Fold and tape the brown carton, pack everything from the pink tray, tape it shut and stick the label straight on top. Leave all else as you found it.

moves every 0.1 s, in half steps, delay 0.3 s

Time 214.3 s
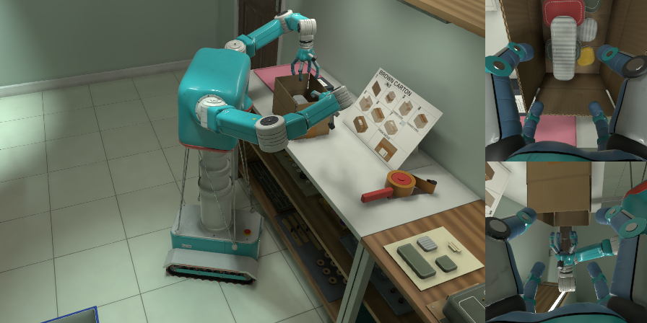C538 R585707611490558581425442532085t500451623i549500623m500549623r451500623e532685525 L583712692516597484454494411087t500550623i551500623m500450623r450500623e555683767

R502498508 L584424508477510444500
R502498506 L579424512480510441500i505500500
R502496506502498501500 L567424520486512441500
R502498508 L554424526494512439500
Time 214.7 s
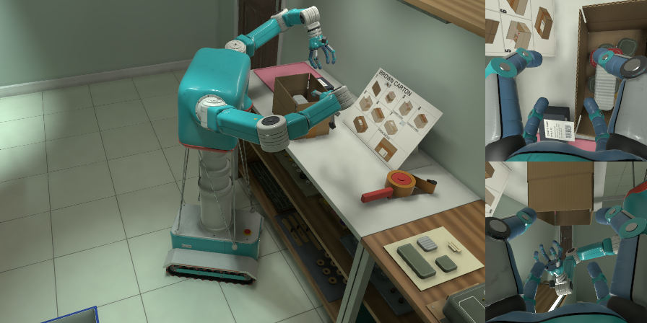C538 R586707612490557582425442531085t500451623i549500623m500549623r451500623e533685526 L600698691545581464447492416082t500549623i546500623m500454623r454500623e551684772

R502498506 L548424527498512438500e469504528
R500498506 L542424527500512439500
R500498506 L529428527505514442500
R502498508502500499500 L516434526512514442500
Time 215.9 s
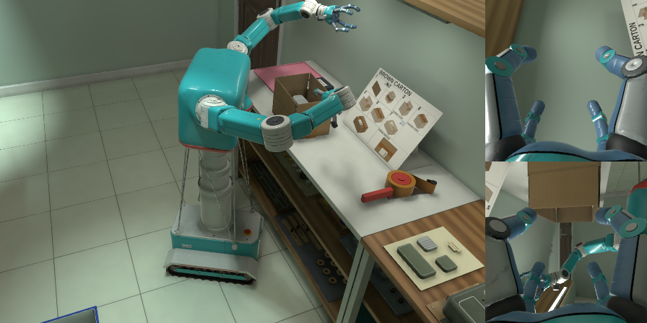C538 R588708616489554583425441529085t500451623i549500623m500549623r451500623e536687528 L620655704578496437460573445086t500549623i549500623m500450623r450500623e533688787

R502498506 L473498500528514462500e509550508
R502498506500498500500 L468512497533516465500e522574504
R502498506 L461520497535518464500e523574499
R500496506502500499500 L455524497538520459500
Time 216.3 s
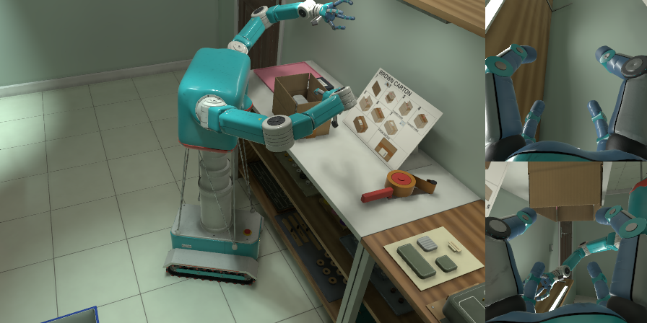C538 R589708617489553584425440528085t500451623i549500623m500549623r451500623e537687529 L613653704567486427482592466086t500549623i549500623m500450623r450500623e530692789

R500496506 L453530495540522459500
R502500506 L453546497543524462500
R504500505502500499500 L452560502546526465500
R502498506 L451566502546526467500
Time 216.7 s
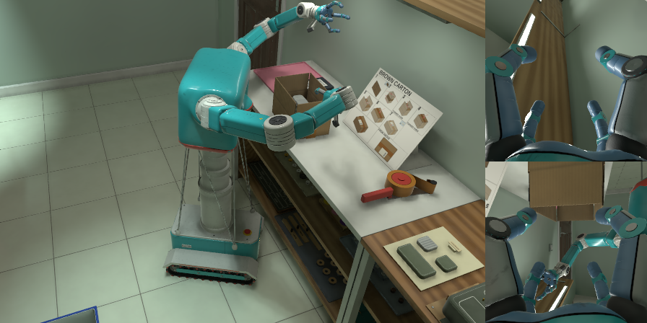C538 R589708619488553584425440527085t500451623i549500623m500549623r451500623e538687530 L604658704552490415507599493086t500549623i549500623m500450623r450500623e534708789

R500496506 L449572505547526469500
R502498508502500501500 L451586511548528471500e485528505
R502498508 L453600516547530475500e476526509
R502498506 L454610522548530479500
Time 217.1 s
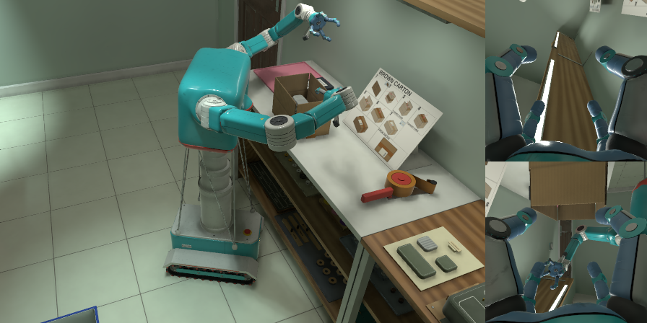C538 R590708620488552585425440527085t500451623i549500623m500549623r451500623e539688531 L593672704535509407534591522086t500549623i549500623m500450623r450500623e534718788

R502498506 L455610524547530482500
R502498506502498499500 L465586521535524485500
R502498506 L477556513524516491500
L487526506513508496500
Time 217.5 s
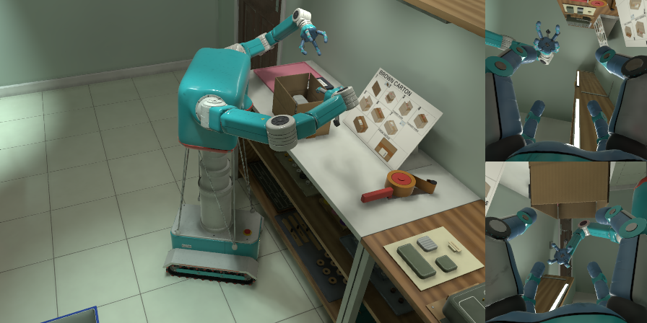C538 R591708622488551585425439526085t500451623i549500623m500549623r451500623e540689532 L582699709517541410559569542086t500549623i549500623m500450623r450500623e529724790

hold
L498498501
hold
B500500502
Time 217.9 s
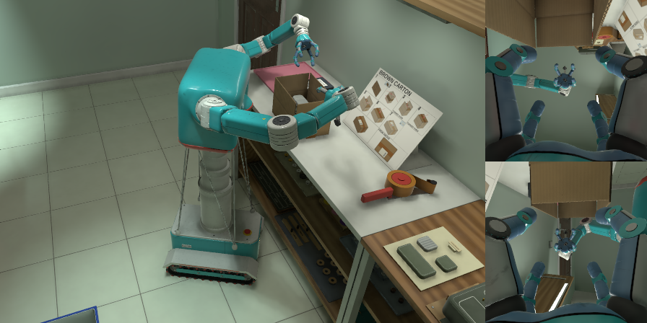C538 R592708622487550586425439525085t500451623i549500623m500549623r451500623e541689533 L579707711512550414565561545086t500549623i549500623m500450623r450500623e527726790

B498500512
B494500530
R495496504 B492500545
L495496504 B490502553
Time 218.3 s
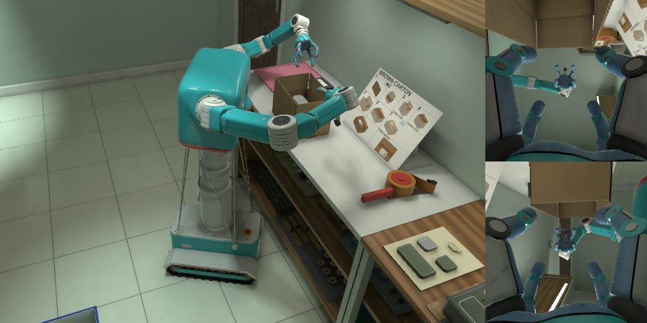C538 R592709623486550586425439524085t500451623i549500623m500549623r451500623e542689533 L578707712513550414564562546086t500549623i549500623m500450623r450500623e525726791

B490503552
B493505546
R500498500 B496506529
hold
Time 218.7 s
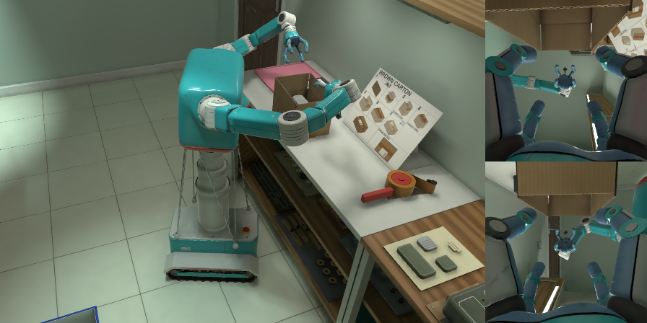C538 R590708638475550583422439514085t500451623i549500623m500549623r451500623e553689542 L565707724524550417558561554086t500549623i549500623m500450623r450500623e502726795

R499498496 L501498496
R495496497
hold
hold
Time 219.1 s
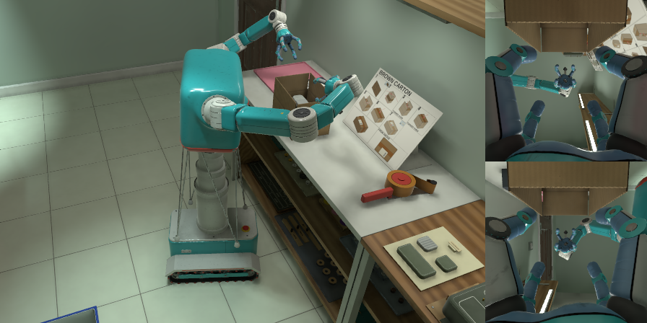C538 R590708643471550582422439510085t500451623i549500623m500549623r451500623e558689546 L561707728529550418555561557086t500549623i549500623m500450623r450500623e494726795

hold
hold
R498500499 L498500499 B500500500
R498520501 L498520501
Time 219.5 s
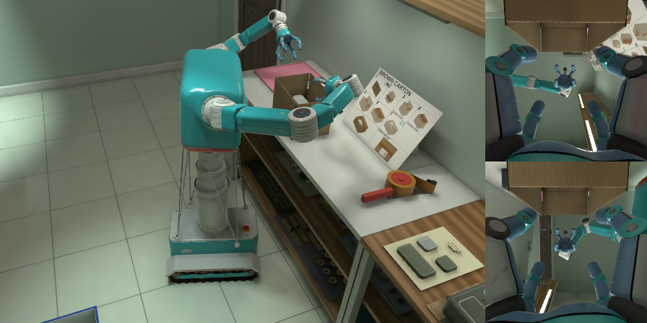C538 R591709643471550582422439510085t500451623i549500623m500549623r451500623e558689546 L561707728529550418555561557086t500549623i549500623m500450623r450500623e495726795

R500544500 L500546500
R496560499 L494564500
R494572500 L494576500
R498580501 L498582501
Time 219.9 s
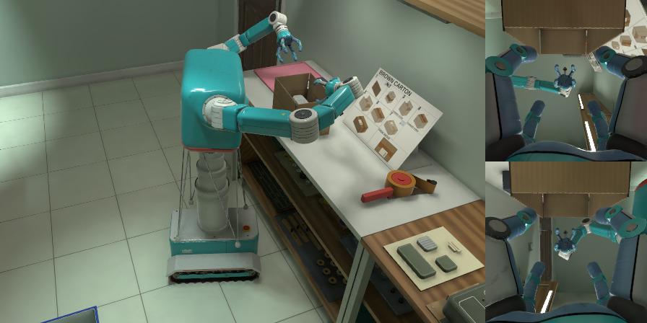C538 R591715643471550582422439510085t500451623i549500623m500549623r451500623e559692545 L561714728529550418555562556086t500549623i549500623m500450623r450500623e493729795

R498580499 L498582501
R496578499 L496582501e469540486
R496574499500502500500 L496580499e469534488
R498560499 L496564499502500499500e478528488
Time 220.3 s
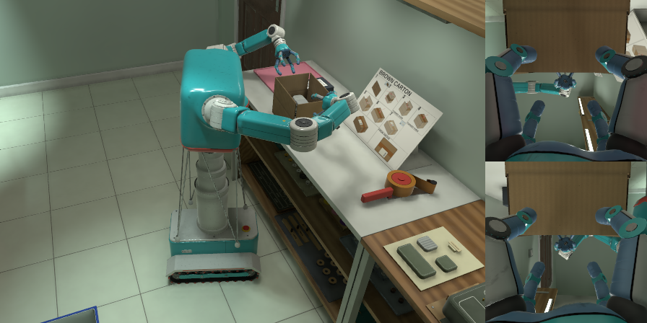C538 R590733643471550582422439510085t500451623i549500623m500549623r451500623e559700544 L561733728529549418555562556086t500549623i549500623m500450623r450500623e487741792

R498540499 L496542501
R498518501 L498518501
L498504501
hold
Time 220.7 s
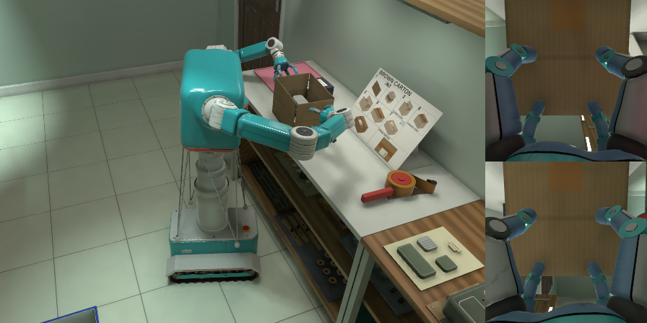C538 R590745643471550582422439510085t500451623i549500623m500549623r451500623e559707544 L560745728529550418555561557086t500549623i549500623m500450623r450500623e481747790

hold
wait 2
R492502521 L506502477
R484506543 L514506456
R480508552 L518508449
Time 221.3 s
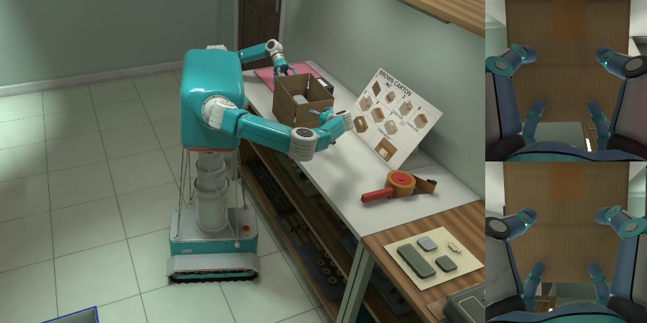C538 R590745643472550582422439510085t500451623i549500623m500549623r451500623e559708544 L560745727529550418555561557086t500549623i549500623m500450623r450500623e481747790

R482506549 L517506451
R484504543 L513504459500500500500
R488500535498500499500 L511500467502500501500
R489500526484500494500 L507500475514500506500
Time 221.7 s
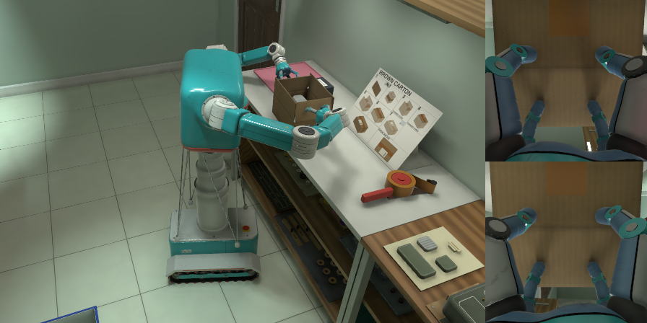C538 R586747652472550582422438510085t500451623i549500623m500549623r451500623e562709549 L563747718529550418555561556085t500549623i549500623m500451623r450500623e487749788

R491500519472500490500m500502501r499500501 L505502482528500510500m500498501
R489502520465500488500r498500501 L502504480535500512500
R489504518465500488500 L503504482535498512500
R491506517465500488500m500502500 L503506482535498512500
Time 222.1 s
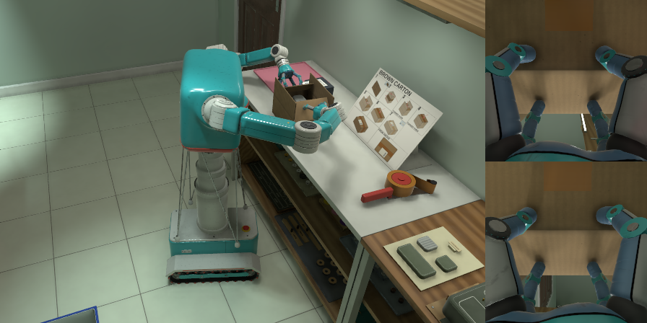C538 R585748657474559576419443516085t500450623i551500623m500549623r451500623e564703554 L565748714526559424554557562085t500549623i551500623m500451623r451500623e494745788

R491506517465500488500r499500500 L504506484535498512500
R492508515465502488500 L502508485535498512500i498500501
R492508515465502488500i497500500 L502508487535500512500i497500501
R494510514463500488500r500500499 L502510487533500513500
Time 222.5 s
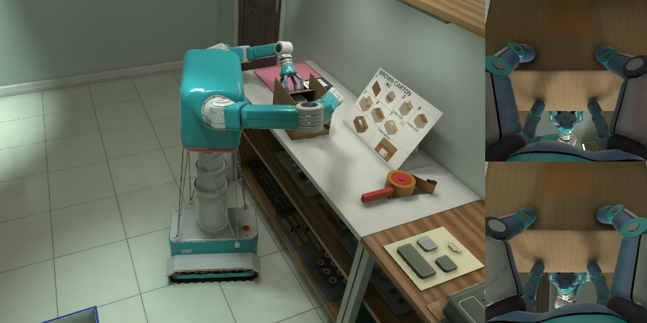C538 R584749659481581555414459531087t500449623i551500623m500550623r450500624e565689565 L566749711519582445548541577086t500550623i551500623m500450623r450500623e507735788

R493510512465500490500 L503510489533498511500
R494506508479500492500t500503500i495500500m500495500r504500500 L502508491521500506500i497500500m500499500
Rt500507500i490500500m500489500r509500500
R497502503 L499502496i496500500
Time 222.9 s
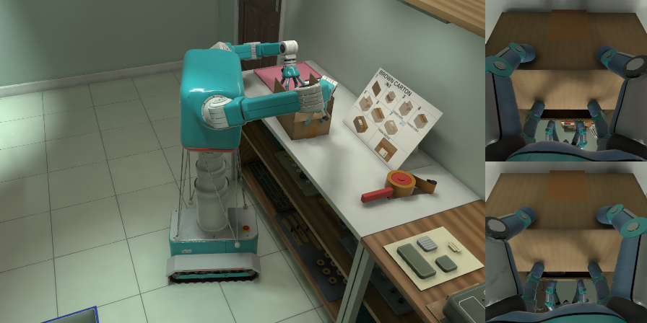C538 R584751661488594533412475539088t500449623i551500623m500550623r450500623e564679578 L566751710512594467545525586087t500551623i551500623m500450623r450500623e520729783

Rt500508500i490500500 Lt500498500
Rt500505500i492500500m500496500r501500500
Rt500504500i494500500m500499500r497500500 Li496500500
R498498501t500502500i496499500m501502500r495499500 L498500501i495500500
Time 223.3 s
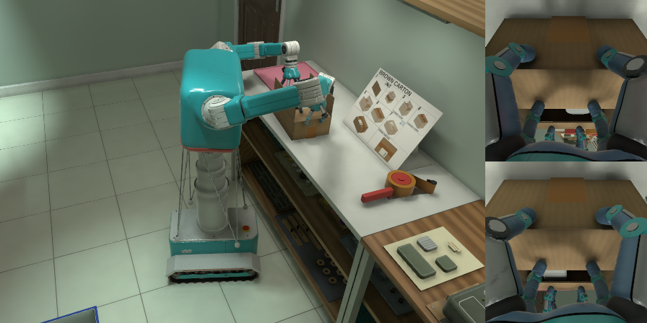C538 R584751661489594532411476540081t500451623i549500623m500545623r456500623e564678579 L566751710511594468545524586087t500551623i551500623m500450623r450500623e522728782

R504482484504500501500i497499500r497500500 L494488514498500499500
R509464466509500503500i498499500m501502500r498500500 L488472529495500497500t500498500
R506446458516500506500 L488448529493502496500i499500500
R499438463526500509500t500498500i503500500m500502500r497500500 L494430514493508496500t500501500i502500500m500502500
R493452464531500512500e487514422 L505440494499514498500t500501500i503500500
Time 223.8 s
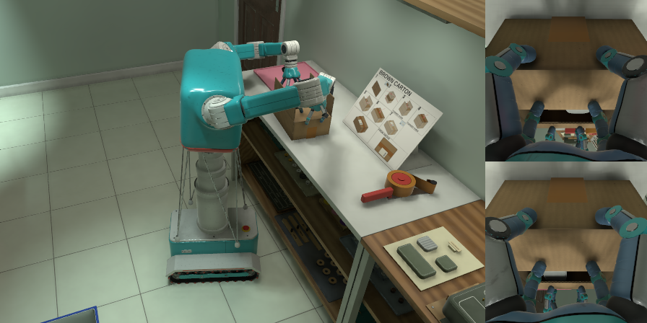C538 R585749658488593534412475539082t500452623i547500623m500548623r453500623e564677574 L566749712512593466545525585088t500549623i548500623m500448623r449500623e519726785

R492480475521500506500i502500500r498500500e490514447 L507470488504512499500
R497494490e497506482 Lm500501500
Re499500498
hold
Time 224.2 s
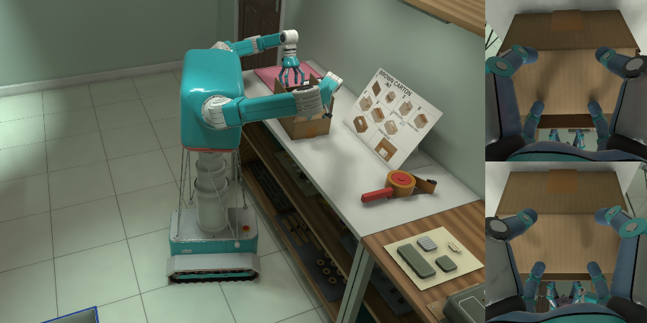C538 R584739650483584551414462533085t500451623i549500623m500549623r451500623e561679560 L566738713511592463552526581087t500550623i549500623m500450623r450500623e521721785

hold
R495496491507500502500 L502492493502506499500
R493492483516500506500 L506486486506512500500
R489490470526500509500 L513480473511518501500
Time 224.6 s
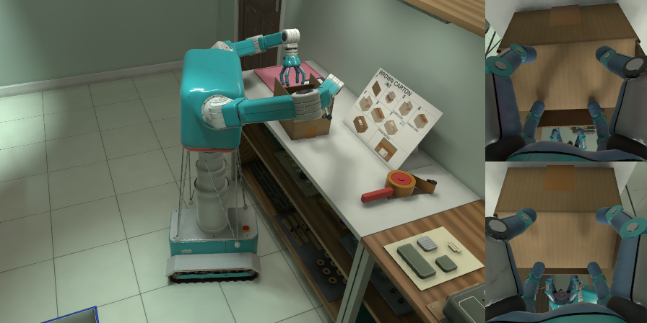C538 R584738650483584552414462533086t500450623i549500623m500550623r450500623e561679559 L566738713511592464553526581086t500550623i549500623m500450623r450500623e521721784

R487490462533498511500 L515476468515522500500e548468467
R484488461535498512500 L515474468516526497500e546452467
R484486461535500512500 L515474466516526497500e541448469
R483488463535500512500 L517478466515526500500e541450463
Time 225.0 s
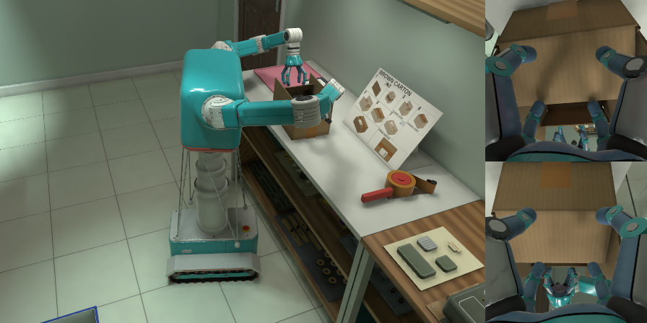C538 R582737646479575563416453527086t500450623i549500623m500550623r450500623e558686548 L568735709507594468561521576086t500550623i549500623m500450623r450500623e530717779

R482490468537500512500 L517482466515526500500e537452462
R476496482538500514500 L517488466514526498500e535460458
R472498496535500512500 L518492463514526498500e533462457
R468502504535498512500 L518496461515526500500e530456453
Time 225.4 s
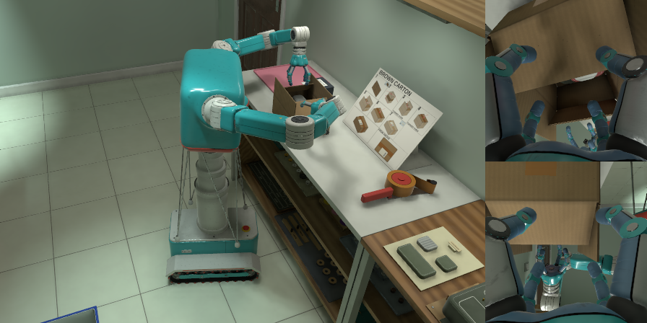C538 R579734638472550582421439510086t500450623i549500623m500550623r450500623e552697535 L572730701502598480577511563086t500550623i549500623m500450623r450500623e539706771

R468500505535498512500 L518494461514524498500e527456452
R468502505535500512500 L516494462514524498500e525462451
R470506505535500512500 L516498464515524500500e526478448
R476500503528500510500 L514494471512520498500e518476457
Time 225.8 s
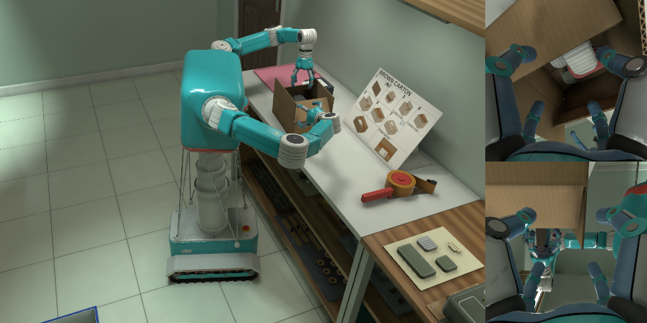C538 R572733638468523592428431492086t500450623i549500623m500550623r450500623e549710530 L576729693500600491588504547086t500550623i549500623m500450623r450500623e545697761

R480498504519500507500 L507496481508514498500e509480474
R489498503509500503500 L502498491504508499500
hold
hold
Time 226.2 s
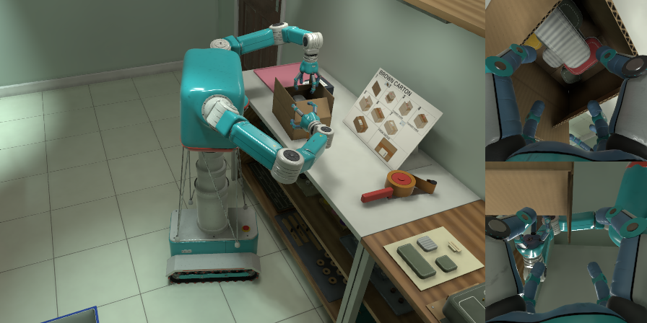C538 R567734639467501594433429478086t500450623i549500623m500550623r450500623e545722528 L579729687500600500594500534086t500550623i549500623m500450623r450500623e549692752

L498496501
hold
hold
Lt500481500i510500500m500517500r492500501
Lt500482504i515500499m500510504r485500499
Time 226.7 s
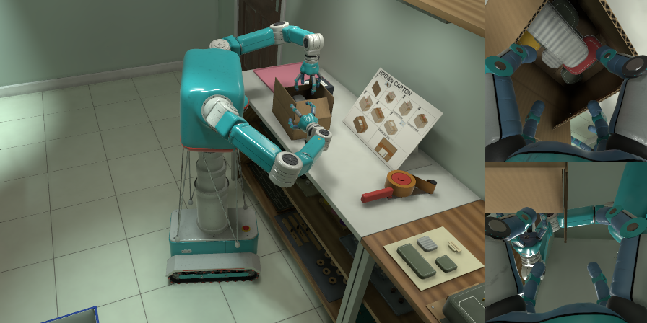C538 R567734639467500594433429477086t500450623i549500623m500550623r450500623e545723528 L580729687500600500595500532086t500550623i549500623m500450623r450500623e549691751

Lt500477501i520500496m500516500r480500496
Lt500470490i518500495m500518497r481500495
Lt500465482i514500496m500520496r486500496
Lt500470480i510500497m500517496r490500497
Lt500477482i507500498m500514497r492500498
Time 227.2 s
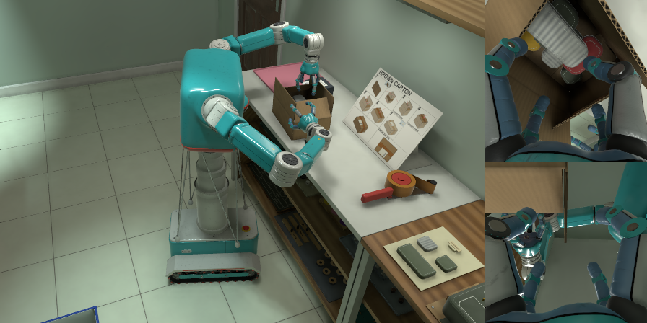C538 R567734639467500594433429477086t500450623i549500623m500550623r450500623e545723528 L580729687500600500595500533041t500522624i568500621m500467624r432500621e549691751

Lt500482483i507500498m500514496r493500498
Lt500484484i506500499m500514496r493500498
Lt500489487i506500498m500513495r493500497
Lt500494490i506500497m500513494r493500497
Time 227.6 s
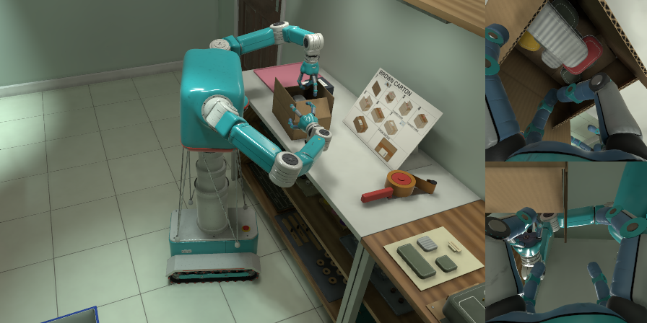C538 R567734639467500594433429477086t500450623i549500623m500550623r450500623e545723528 L580729687500600500595500533000t500490602i578500618m500484620r421500618e549691751

Li506500496m500514493r495500497
Rt500505500i495500500m500495500r505500500 L498498501i505500497
Rt500512500i488500500m500488500r512500500 L498508501m500514493
Rt500512500i488500500m500488500r512500500 L498518501t500497495m500513493
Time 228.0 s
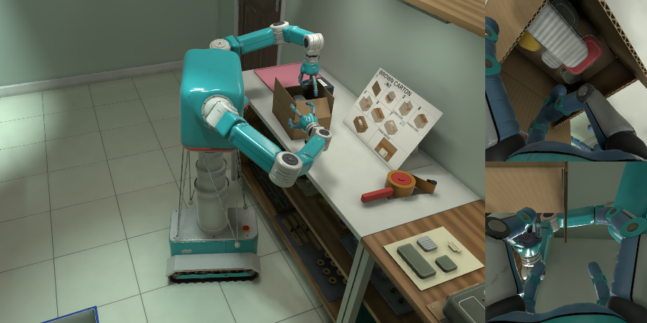C538 R567734639467500594433429477086t500450623i549500623m500550623r450500623e545723528 L580729687500600500595500533000t500479591i586500615m500492618r412500614e549691751

R498498501t500512500i488500500m500488500r512500500 L498528499
R497498503t500512500i488500500m500488500r512500500 L498534499
R497498505t500511500i488500500m500488500r512500500 L498534501
R497498505t500505499i493500499m500493499r507500499 L498534501
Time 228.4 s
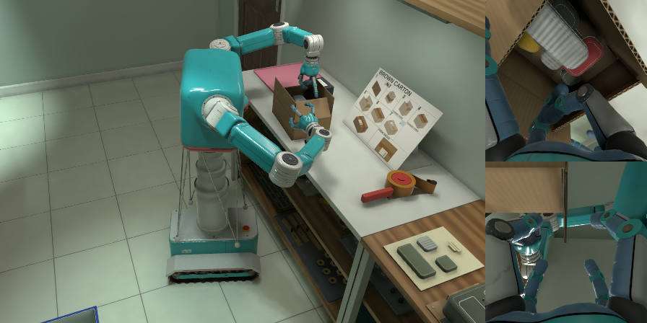C538 R567734639467500594433429477062t500463623i538500623m500538623r462500623e545723528 L580733687500600500595500533000t500480590i590500613m500494618r410500613e550694752

R497498503t500516494i477500491m500477491r523500491 L498534499
R495496504t500503499i497500499m500497499r503500499 L498534501
R493496511t500512496i485500494m500485494r515500494 L498536501r502500502
R493498519t500494503i508500504m500508504r492500504 L498538501i497500503r503500503
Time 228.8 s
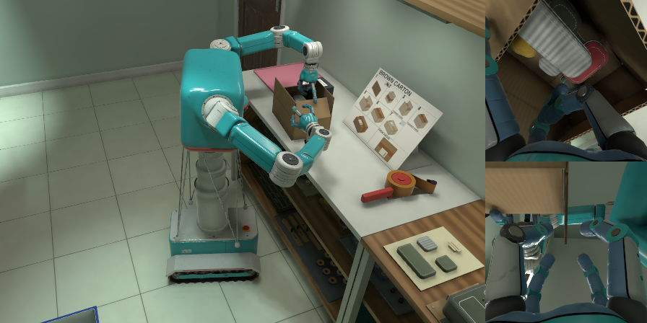C538 R567734640467500594433429477041t500473623i527500623m500528623r472500623e546723529 L580740687500600500595500533000t500480590i590500613m500494618r410500613e550698752

R490498524 L498540501i495500505r506500505
R489498526 L498538501i491500507r509500507
R488498529 L498532501i487500509r512500508
R490496528 L499526502r509500506
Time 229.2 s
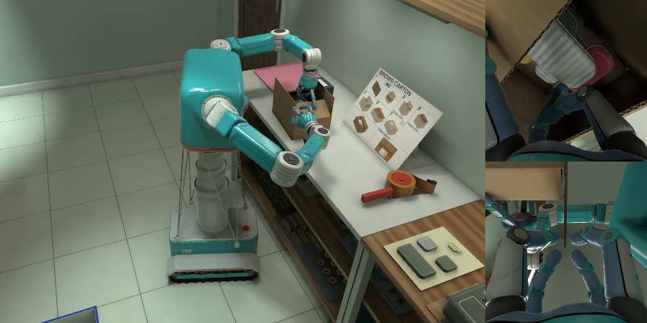C538 R566734643467500594433429477026t500479621i519500620m500519620r481500620e547724531 L580748687500600500595500533000t500480590i593500611m500494618r407500611e550703753

R492496523 L498518501
R494498516
hold
hold
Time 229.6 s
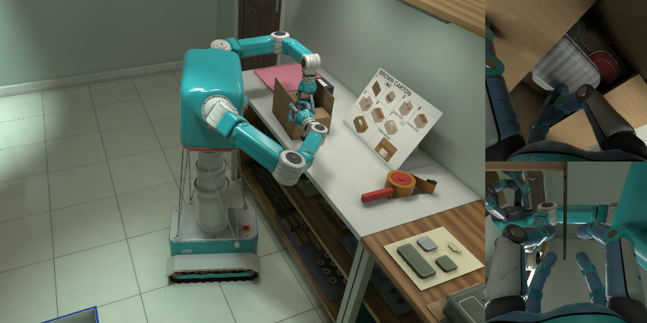C538 R563734649467500594433429477038t500474623i525500623m500526623r475500623e549725534 L580753687500600500595500533000t500480590i590500614m500494618r411500614e550705753

hold
Rt500505500i496500500m500496500r504500500
hold
Rt500505500i496500500m500496500r504500500
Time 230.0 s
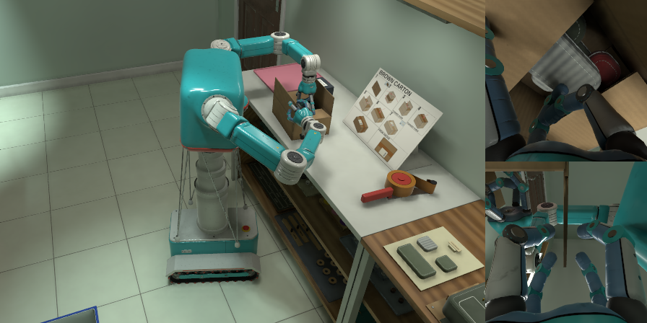C538 R563734650467500594433429477038t500474623i525500623m500526623r474500623e550725534 L580753687500600500595500533000t500480590i591500613m500494618r411500614e550705753

Rt500505500i496500500m500495500r505500500
Rt500505500i496500500
Rt500505500i496500500m500495500r505500500
Rt500505500i495500500m500495500r505500500
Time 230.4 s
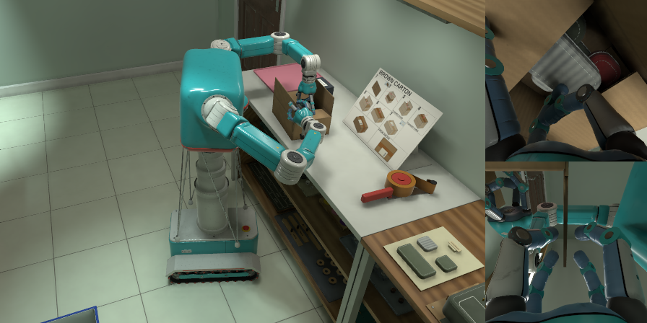C538 R563734650467500594433429477028t500480623i521500623m500521623r479500623e550725534 L580753687500600500595500533000t500480590i591500613m500494618r411500614e550705753

Rt500505500i495500500m500495500r505500500
Rt500505500i495500500m500495500r505500500
Rt500505500i495500500m500495500r505500500
Ri495500500m500495500r505500500
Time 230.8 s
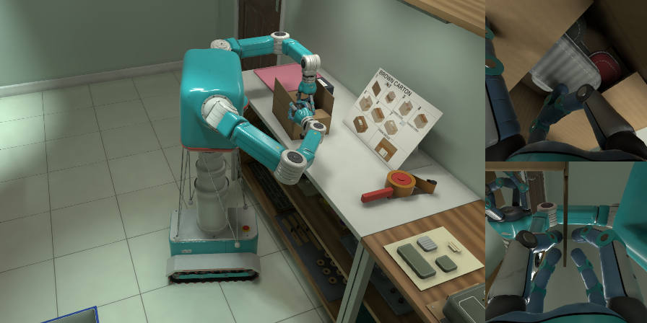C538 R563734650467500594433429477016t500487623i516500623m500516623r484500623e550725534 L580753687500600500595500533000t500480590i591500613m500494618r411500614e550705753

Rt500499500i495500500m500495500r505500500
Ri495500500m500495500r505500500
Ri498500500m500499500
Rt500515492i481500488m500481488r519500488 L499508502
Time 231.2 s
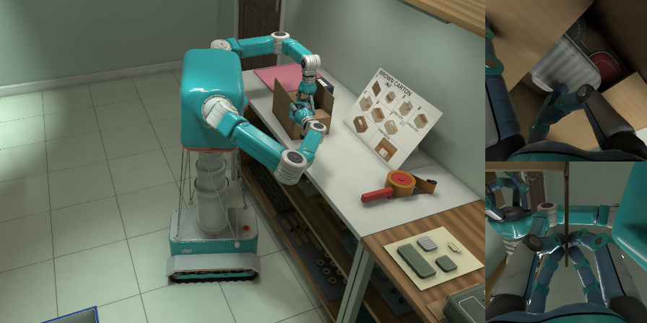C538 R563734650467500594433429477008t500489624i511500624m500511624r490500624e550725534 L580753687500600500595500533000t500480590i591500613m500494618r411500614e550705753

R499498502t500527481i467500470m500466470r534500470
Rt500532472i460500454m500460454r540500453
Rt500530473i462500457m500461456r539500455
R504498501498500507500t500529474
R514498504492500521500m500461457
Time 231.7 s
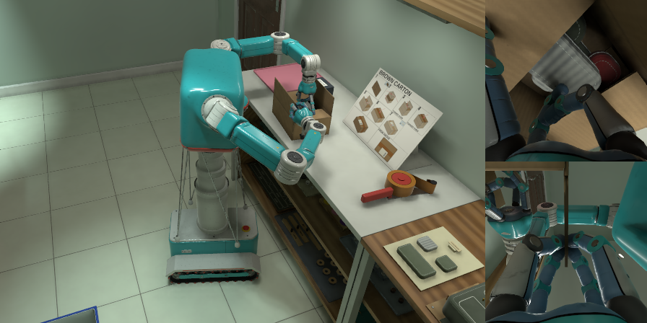C538 R563734650467500594433429477002t500493622i508500622m500508622r492500623e550725535 L580753687500600500595500533000t500480590i591500613m500494618r411500614e550705753

R521500506489500533500
R523502508488502537500
R523504508486502538500
R523506508486502536500
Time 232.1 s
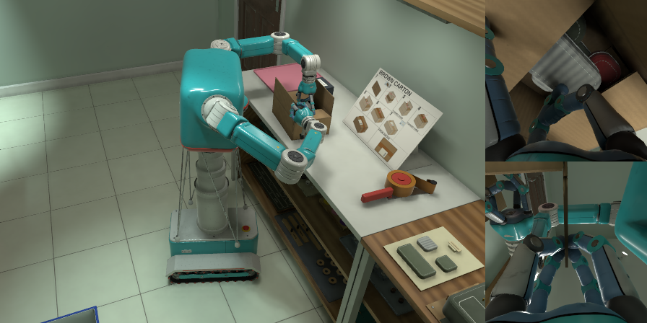C538 R565734651466500594444419480001t500493621i508500622m500508622r492500623e552724536 L580753687500600500595500533000t500480590i590500613m500494618r411500614e550705753

R525508507486502536500
R523510508486502538500
R523512508486502538500
R521514508484500538500
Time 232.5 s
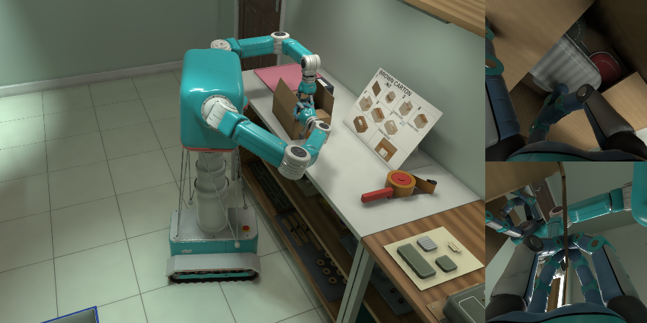C538 R570735653467499594468406488001t500493621i507500622m500508622r492500623e554722539 L580753687500600500595500533000t500480590i590500613m500494618r411500614e550705753

R516512506488500529500 L501496502
R509506503493502512500 L503472503
L507444504i490500506r499500498
L507422504r497500496e499452496
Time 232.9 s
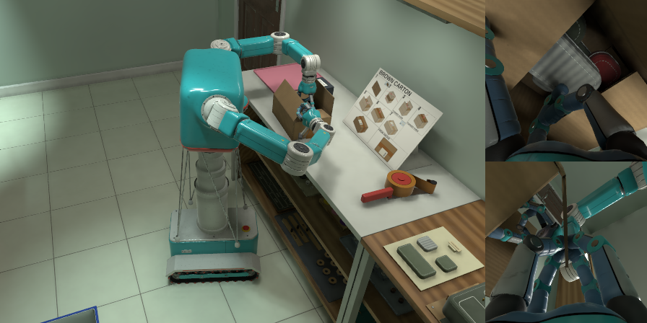C538 R573738654466499594493400497001t500493621i508500622m500508622r492500623e556720542 L580752687500600500595500533000t500480590i590500614m500494618r411500614e550705753

R501502502497500505500 L507410502r495500496
R502506501495500512500 L504412501
Rt500529475i462501458m500461457r539501456 L502444501r499500500
hold
